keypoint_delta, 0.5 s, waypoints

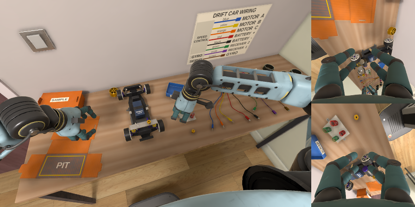R 92 495 320, -16 99 5, -27 0 -96, 23, tips 19 -20 131, 19 19 131, -19 19 131, -19 -19 131. L -240 453 253, 14 89 43, -4 -43 90, 36, tips 19 26 131, 19 -26 131, -19 -26 131, -19 26 131. Base. Head -17 53. Camera 655, 0 80 60, 100 0 0

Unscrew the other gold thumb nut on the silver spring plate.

R383506489552500502496501553t500500501i500500500m500501501r500499501 L500500500499502496499499504t500500500i500500500m500500500r500500500
